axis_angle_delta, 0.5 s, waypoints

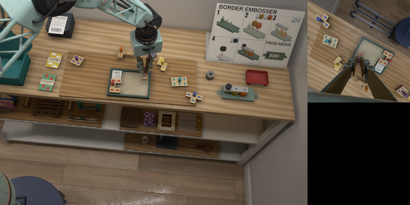R 480 -760 119, 0 0 -100, -13 99 0, 15. Base. Camera -320 -619 1375, 44 -11 -89, -14 -99 5

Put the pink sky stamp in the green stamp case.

position: -0.5 -0.8 -2.5; rotation: -0.13 -0.02 -0.99 4.9; gripper: 0.8
base: 0.0 0.0 0.0
